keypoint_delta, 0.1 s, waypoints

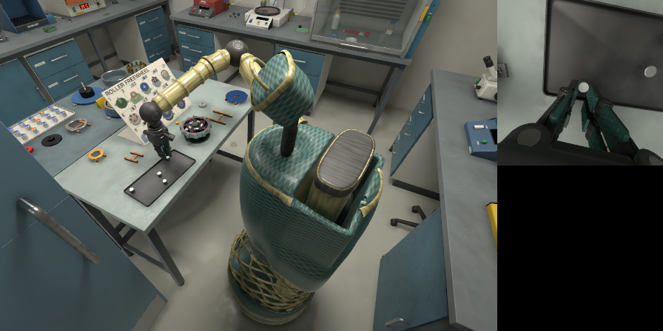R -388 798 802, 0 100 -1, -62 -1 -78, 17. Base. Camera 837, 1 74 68, 100 -2 0

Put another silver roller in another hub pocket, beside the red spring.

R500500500496500496505500507 B500500500
